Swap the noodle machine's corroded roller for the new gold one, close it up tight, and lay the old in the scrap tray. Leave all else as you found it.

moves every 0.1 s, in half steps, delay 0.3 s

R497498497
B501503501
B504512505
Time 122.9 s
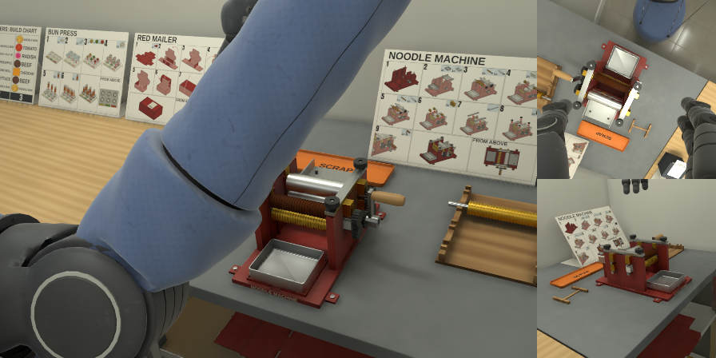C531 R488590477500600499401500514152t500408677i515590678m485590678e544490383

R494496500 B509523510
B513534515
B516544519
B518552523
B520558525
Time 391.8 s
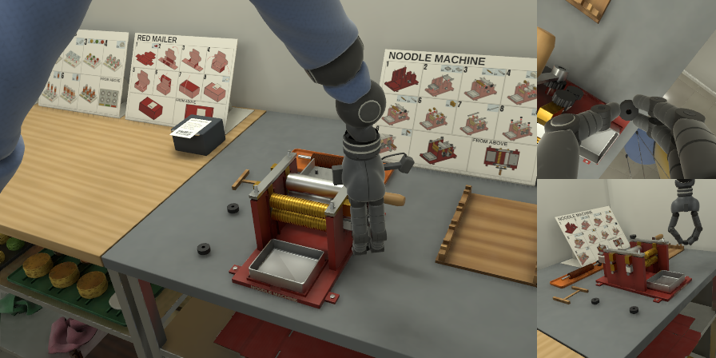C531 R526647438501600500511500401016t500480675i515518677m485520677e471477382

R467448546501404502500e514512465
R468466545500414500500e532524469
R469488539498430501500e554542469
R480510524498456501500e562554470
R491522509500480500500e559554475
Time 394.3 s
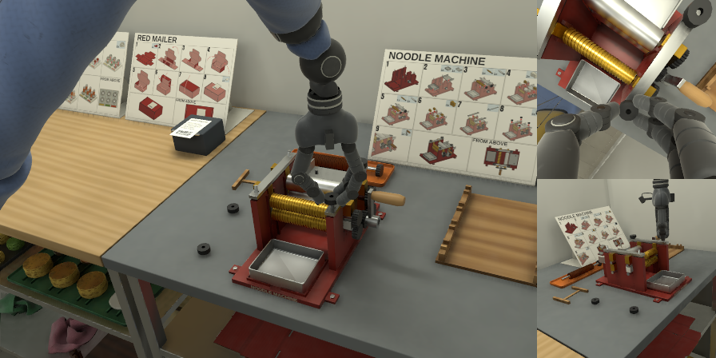C531 R514638460500600500600500502017t500480676i515518677m485520677e481487374

R498506497500508500500t500506498
R499504498500542500500i500496499
R500500500500580500500t500505498m500494498
R500498500500600500500t500506498m500493498
R500498500500604500500
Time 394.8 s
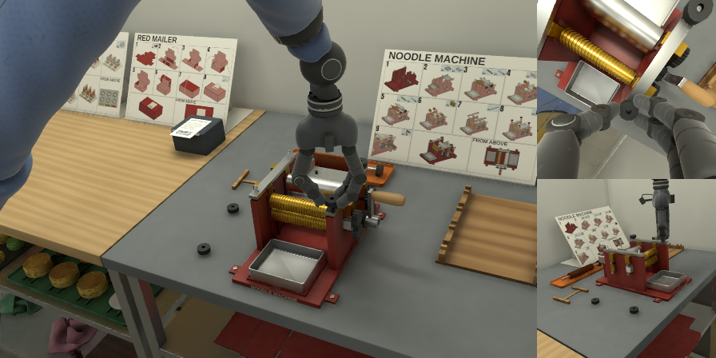C531 R514639460500600500600500500017t500480676i515519677m485521678e482487374

R500498500500604500500t500508497i500496498m500492497
R500498500500602500500m500493498
R500498497500602500500
R500498497500600500500t500509496i500495498m500492497
R500498497500598500500t500510496i500494498m500491497
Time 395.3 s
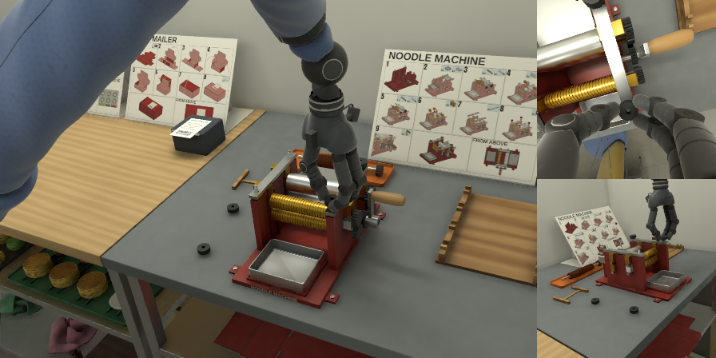C531 R515639460500600500558500419017t500479676i515518677m485520677e488495368

R500498497500598500500t500511496i500493498m500490497
R499498496500600500500t500512495i500492497m500488496
R499498496500600500500t500513495
R499498496500598500500
R499498496498598501500i500492498
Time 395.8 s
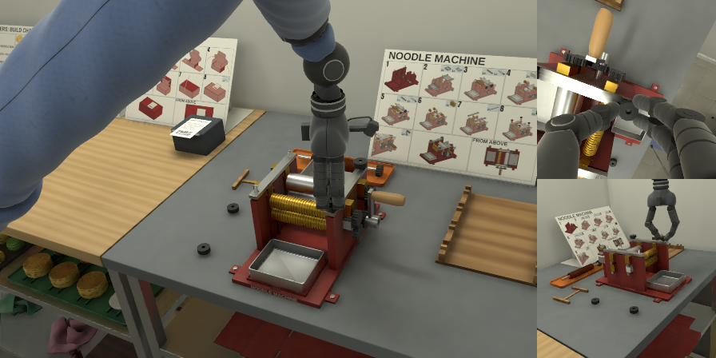C531 R516639460500600500480500402017t500480676i515518677m485520677e493503363

R496498495498598501500
R496498495500598500500
R496498495500598500500t500512496i500493498m500489497
R496498495500598500500
R495498496500600500500t500511496i500494498m500490497
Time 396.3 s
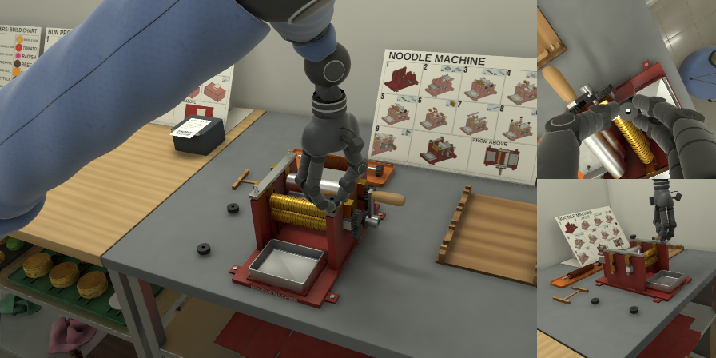C531 R516639459500600500410500456016t500480676i515518677m485520677e498511359

R495498496498600501500t500510496m500491497
R495498496498598501500t500509497i500495498m500492497
R495498496500596500500t500508497i500496498
R493498497500598500500
R493498497500598500500t500509497
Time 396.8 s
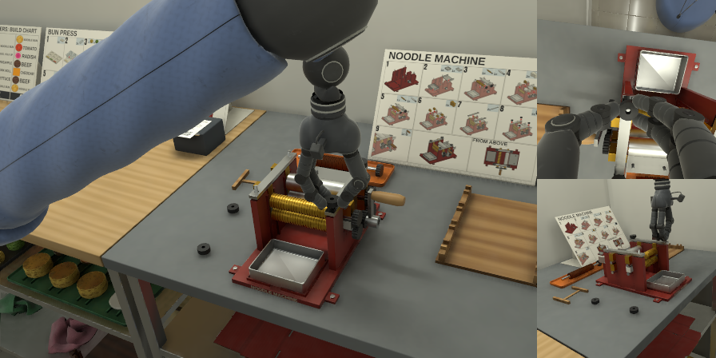C531 R516639459500600500414500552016t500480676i515518677m485520678e501518355

R494498499498598501500t500510497i500494499m500490497
R494498499498598501500t500511496i500494498
R494498499500598500500i500493498
R494498499500600500500t500510496i500494498
R496498501500598500500
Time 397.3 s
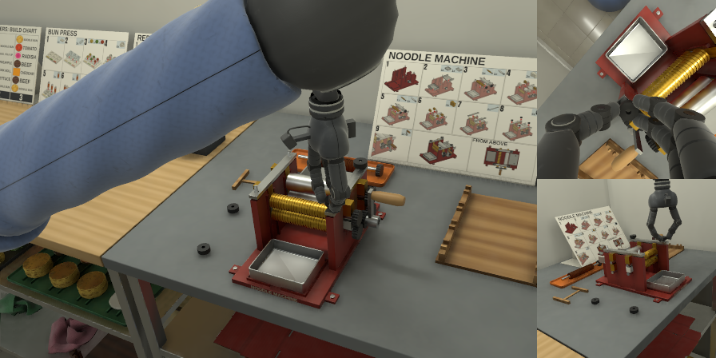C531 R515639458500600500488500599017t500480676i515518677m485520678e504524354

R496498501500598500500t500508497i500495498m500491497
R496498501500596500500t500507498i500496499m500492498
R497498500501566502500t500503499i500498499m500497499
R497496500t500499500i500501500m500501500e498492504
R499494498500490500500t500498500i500502500m500502500e493482507
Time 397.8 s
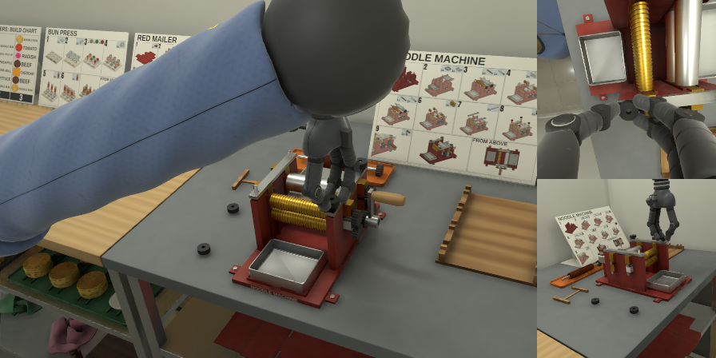C531 R514640459500600500570500571017t500480676i515518677m485520678e506529353

R499494498499466498500t500497500i500503500m500503500
R499494498500440500500t500496500i500504500m500504500
R499494496500418500500t500495500i500506500m500506500
R499496496500406500500t500496500m500504500
R499496496500404500500t500497500m500502500
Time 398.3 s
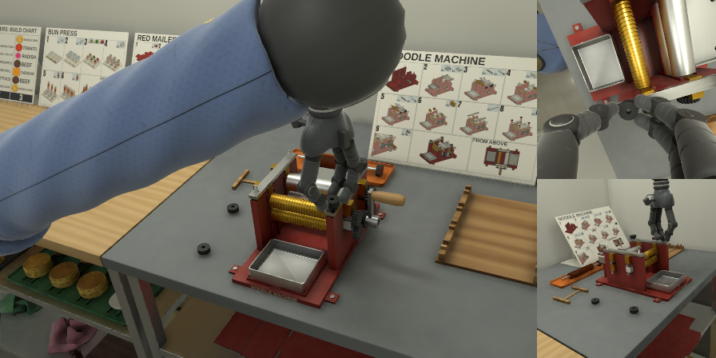C531 R515639459500600499573500568023t500477676i515521677m485523678e506528354

R500496497502404499500
R500496497502402499500
R500496497500400500500
R500496497500400500500
R500496500500400500500
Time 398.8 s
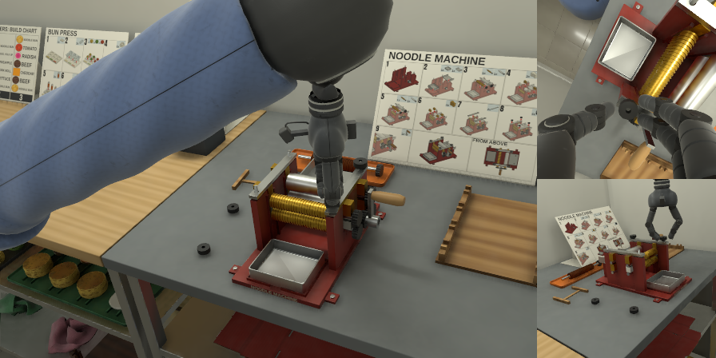C531 R515639459500600500496500600032t500472677i515526678m485528678e503522354

R500496500500400500500
R500498500502400499500
R500498500502400499500
R499496498500400500500
R498494501500400500500
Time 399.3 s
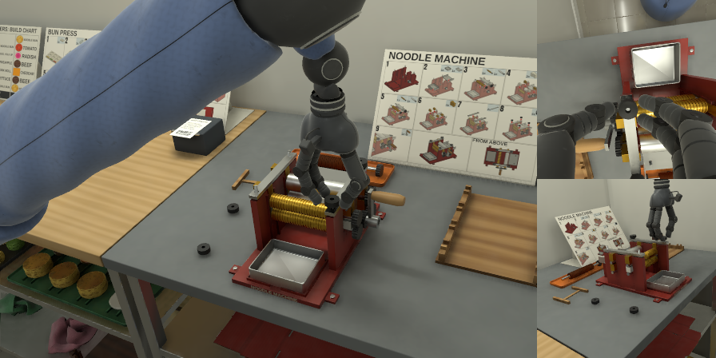C531 R516639459500600499418500557033t500472677i515526678m485528678e500515357

R498496501502400499500
R498496501502400499500
R497496500502400499500
R497496500500400500500
R497498500500400500500
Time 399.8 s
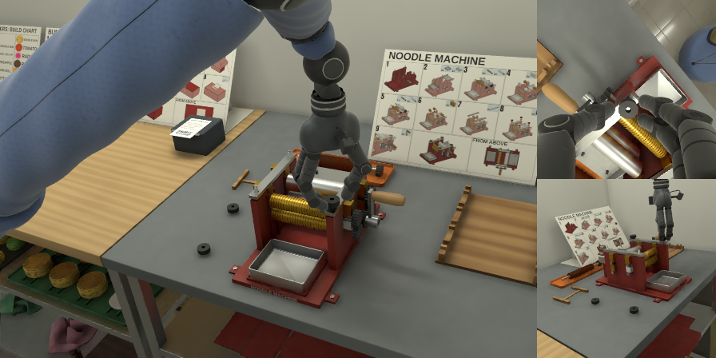C531 R516639459500600500403500477033t500472677i515526678m485528678e496508360

R497496500502400499500
R494496499502400499500
R493496497500400500500
R496496498500400500500
R496496498502400499500
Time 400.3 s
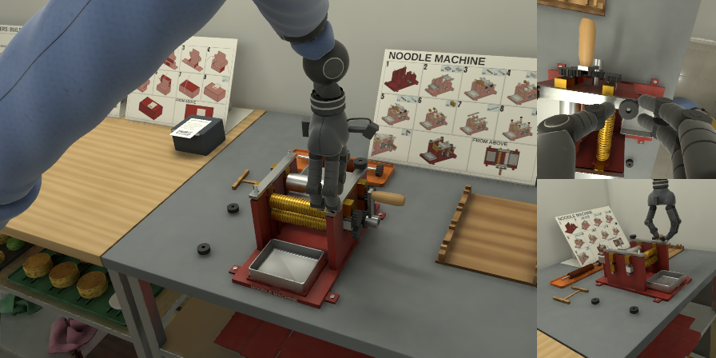C531 R516639460500600500468500405033t500472677i515527678m485528678e491501364

R496496498502400499500
R495496496500400500500
R495498496500400500500
R496498498501400502500t500501500m500499500
R498498497501402502500t500505500i500496500m500495500
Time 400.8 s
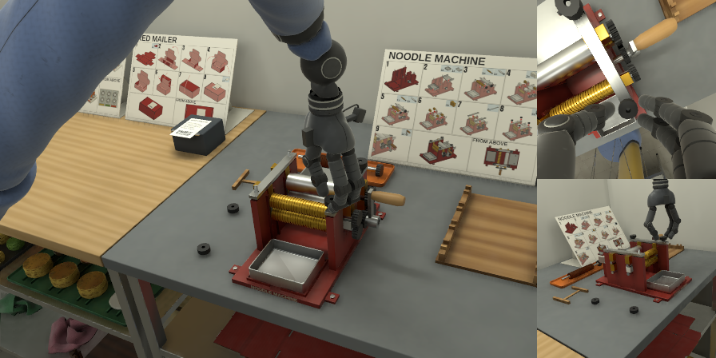C531 R515639460500600500557500418033t500472677i515527678m485528678e486492369

R498498497502402499500
R496498495502426499500t500505500m500495500
R496498495500464500500t500504500i500496500m500495500
Ri500496501m500499500
R499498498t500501500i500501501
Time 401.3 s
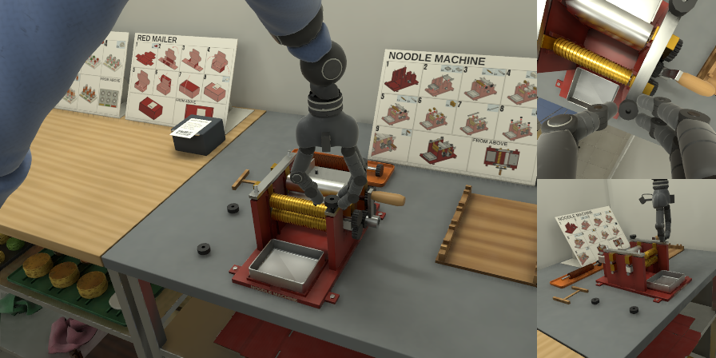C531 R514639460500600500600500494025t500476676i515523678m485524678e480485376

Rt500509496i500495498m500492497
Rt500517493i500489495m500487495
Rt500514494i500491496m500489496
R499496498502526499500t500513495m500489497
R500496500500568500500t500513495i500492498m500489497
R500496500500596500500t500515494i500491497m500488496
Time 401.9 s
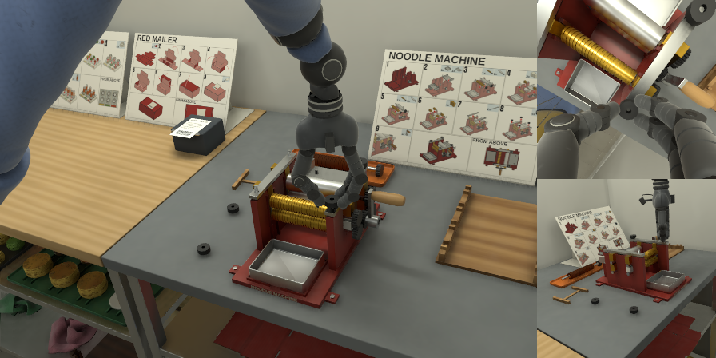C531 R514639459500600499600500502018t500480676i515520677m485521678e479484377

R500496500500602500500t500517493i500489496m500487495
R500496500500602500500t500518493i500488496m500485495
R502496499500604500500t500519492
R502496499500604500500
R500496497500604500500t500518493i500489496m500487495
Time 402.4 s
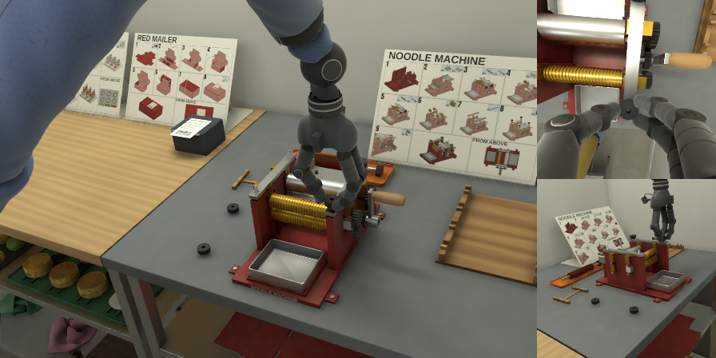C531 R515639460500600500583500445017t500480676i515519677m485520677e483489373

R500496497500604500500t500517493i500490496
R500496497500602500500t500516494i500491497m500488496
R499496496500602500500t500515494
R499496496500600500500m500489496
R499496496500598500500i500492497
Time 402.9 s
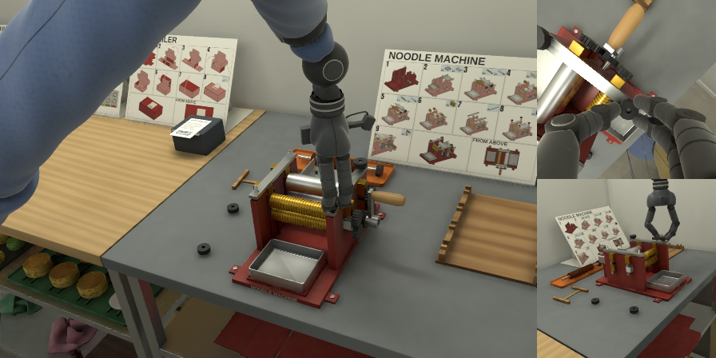C531 R515639460500600500503500400016t500480676i515519677m485520677e490498366

R499496496498598501500t500514494
R498496494498598501500
R496496495500600500500t500514495
R496496495500598500500
R496496495498598501500
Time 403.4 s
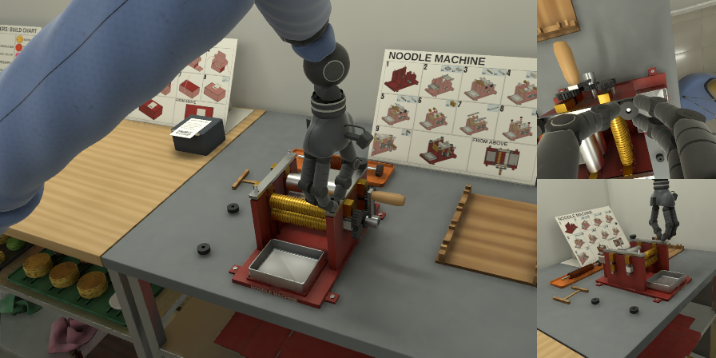C531 R516639460500600501422500437017t500480676i515519677m485520677e495506361

R496496495498598501500m500490497
R495498496500598500500
R494496495500598500500t500513495i500493498
R495496496500598500500
R493498497498598501500t500512495i500494498
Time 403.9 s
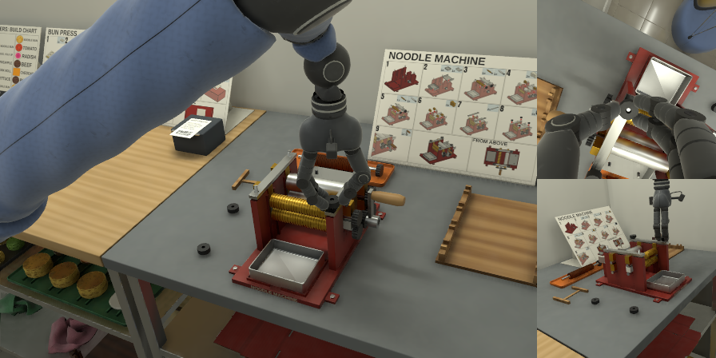C531 R516639459500600500403500523017t500480676i515519677m485520678e499513357

R493496497498598501500m500491497
R494496499500600500500t500511496i500494498
R494498499500600500500
R494498499501598502500
R494498499501598502500
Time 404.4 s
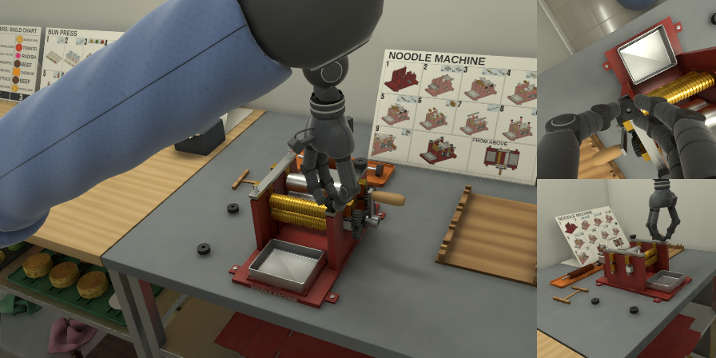C531 R516639458500600500458500591017t500480676i515519677m485520678e502520355

R496496501500598500500
R496496501498598501500
R495498504500598500500t500510496i500495498
R497496502500574500500t500505498i500497499m500496499e505506504
R497494500500534500500t500499500i500501500m500501500e496486508
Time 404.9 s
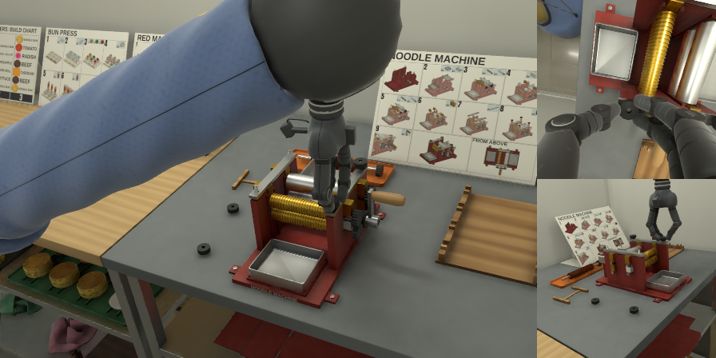C531 R515639458500600500546500589017t500480676i515520677m485520678e505526353

R497494500500496500500t500499500i500502500m500502500e487464512
R497492500500470500500t500498500i500503500m500503500e485466511
R498492497500444500500t500497500i500504500m500504500e489474505
R499494496502418499500t500494500i500505500m500505500
R501496494500404500500
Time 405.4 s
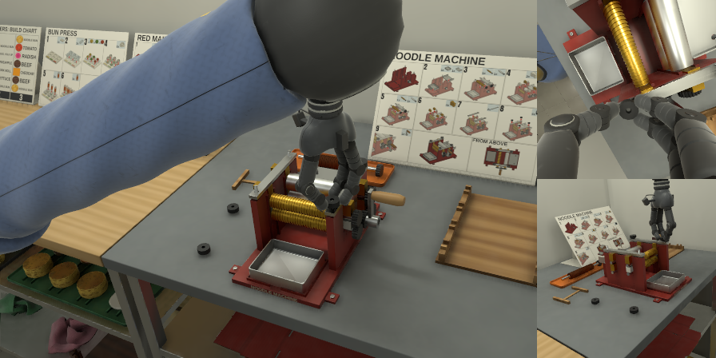C531 R515639459500600500582500557020t500478676i515521678m485522678e504525354

R500498497500400500500m500502500
R500496497500400500500
R500496497500400500500
R499496498500400500500
R499498498502400499500
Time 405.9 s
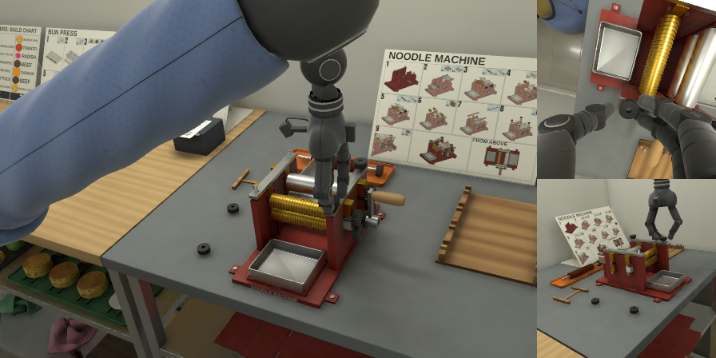C531 R515639459500600499523500597032t500472676i515526678m485528678e501517356

R500496497502404499500e495490506
R502496499500408500500
R500498500500410500500e498494511
R498498501500406500500
R497496500502402499500
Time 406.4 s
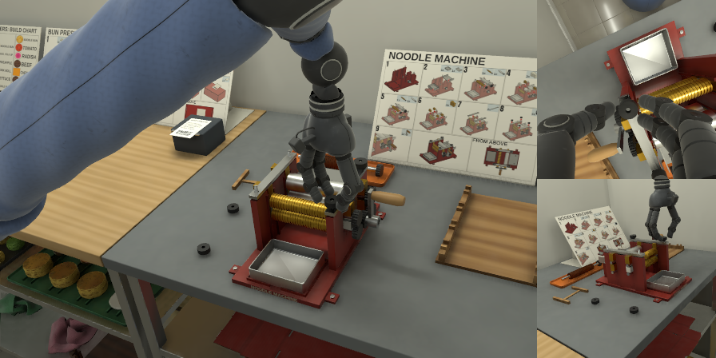C531 R515639459500600500444500583032t500472676i515527678m485528678e498511358

R499496498502400499500
R500496500500400500500
R498496501500400500500
R498496501502402499500
R497496500502400499500
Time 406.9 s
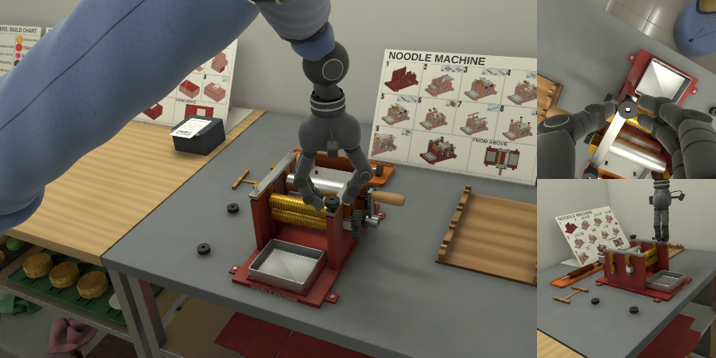C531 R516639459500600500400500510032t500472676i515527678m485528678e495506360

R496496498500400500500
R494496499500400500500
R496496501502400499500
R497498500502400499500
R496496498500400500500
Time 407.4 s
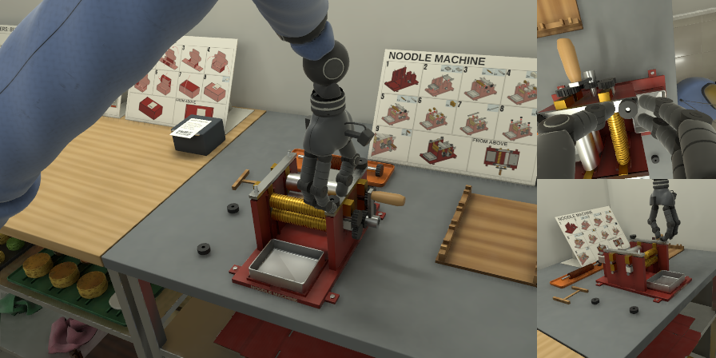C531 R516639460500600499439499421032t500472676i515527678m485528678e490498365

R496496498500400500500
R494496499503400500500
R496496498503400500500e480474527
R496496495500400500500
R496498495500400500500
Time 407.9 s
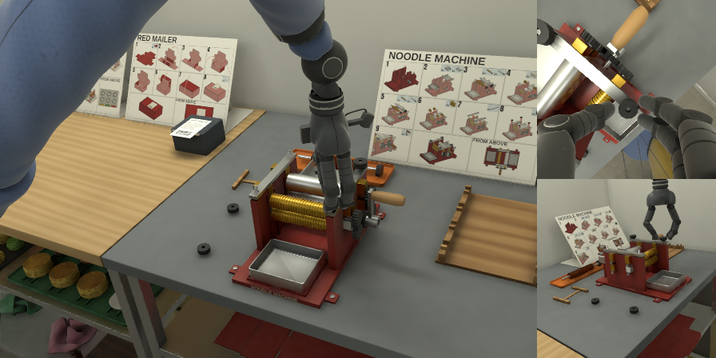C531 R515639460500600499518499402032t500472676i515527678m485528678e485491371

R496498498502400499500t500504500i500496500m500495500
R496498495502400499500
R496498495500416500500t500504500i500496500m500495500
R496500495500454500500t500504500i500496500m500495500
Rt500504500i500496500m500499500
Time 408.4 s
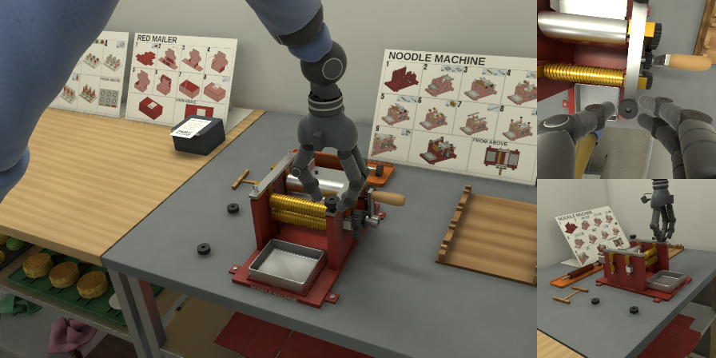C531 R515639460500600500593500463031t500472676i515526678m485527678e478483379

Rt500505498i500497499m500495498
Rt500513495i500491497m500489496
Rt500517492i500488495m500485494
Rt500516494m500487496
R497496500500516500500t500516494i500488496m500486496
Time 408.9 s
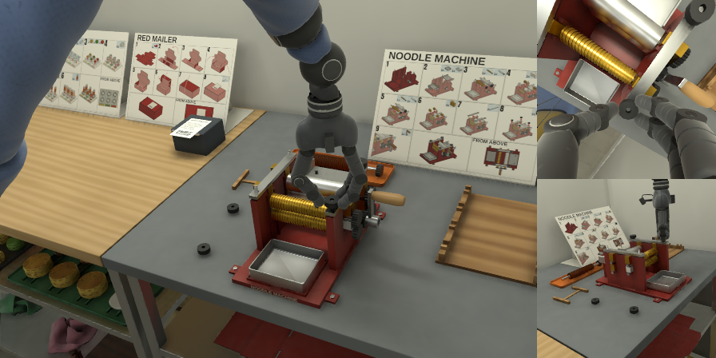C531 R514639459500600500600500502021t500478676i515521678m485522678e475480382

R498496501501554502500t500517493i500488496m500486495
R500496500501588502500t500518493i500487496m500484495
R500496500500602500500t500519492i500485495m500483494
R500496500500604500500t500521491i500484494m500481493
R500498500500604500500
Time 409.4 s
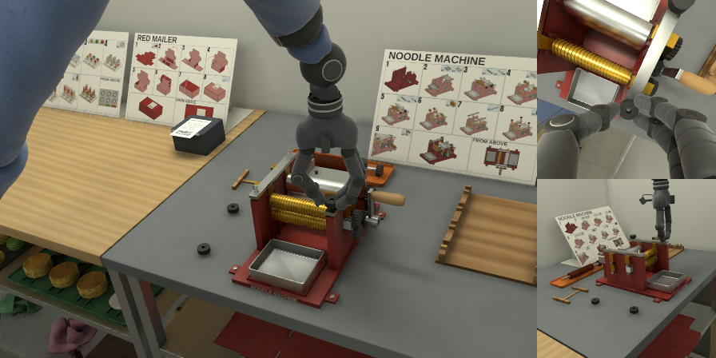C531 R514640460500600500599500484018t500479675i515520677m485521678e476481380

R500496500500604500500i500486494m500482493
R500496497500602500500t500520492i500486495m500483494
R500498497500602500500t500519492i500487495
R500496497500604500500m500484494
R500496497500604500500t500519492
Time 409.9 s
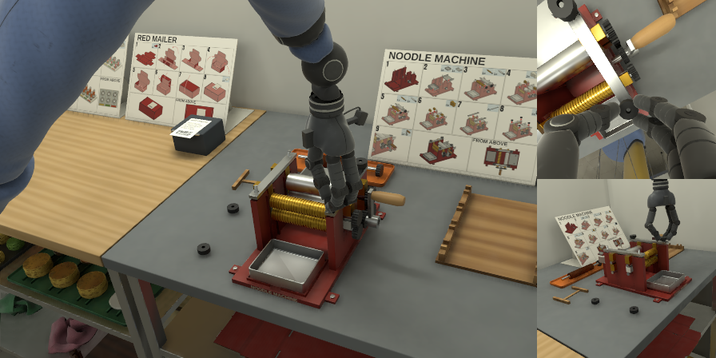C531 R515640460500600500536500407017t500479676i515519677m485520678e484489372

R500498497500602500500
R499498496500602500500
R499498496500602500500t500518493i500488496m500485495
R499498496498600501500
R496496495498598501500e518528494
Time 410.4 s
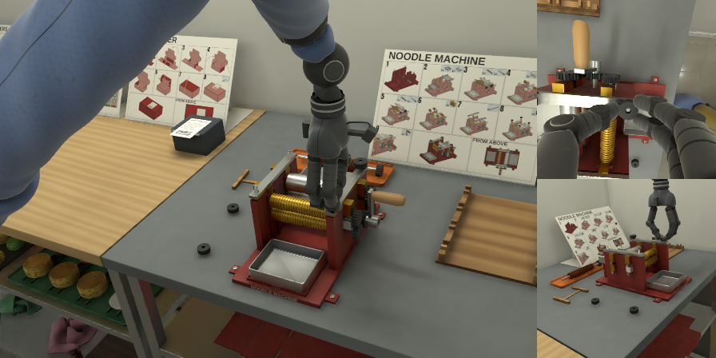C531 R516640460500600500445500416018t500479676i515519677m485520678e490498366

R496498495500598500500
R496498495500598500500i500489496
R496496495500598500500t500517493
R496498495500598500500
R495498496498598501500
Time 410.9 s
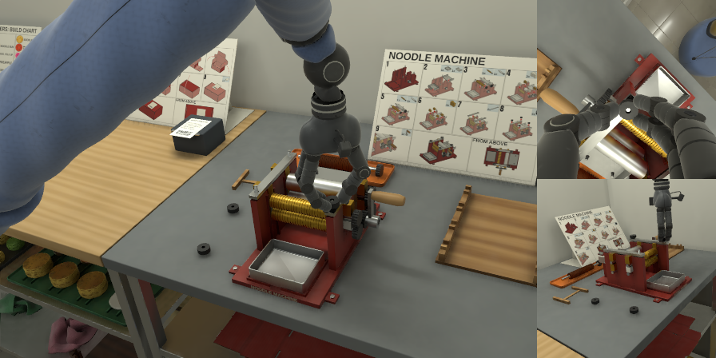C531 R516640459500600500400500493018t500479676i515519677m485520678e494505361

R495496496498598501500
R495498496500598500500
R495498496500598500500
R495496496500598500500
R494498499498598501500
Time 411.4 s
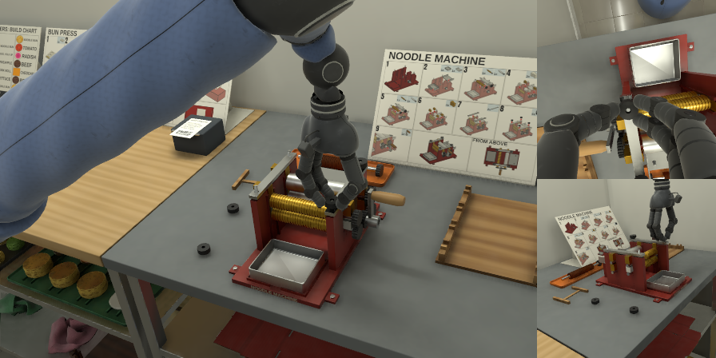C531 R516640459500600500433500574018t500479676i515519677m485520678e499513357

R494498499498600501500
R494496499500598500500
R494498499500598500500
R494498499500598500500
R496496501500598500500
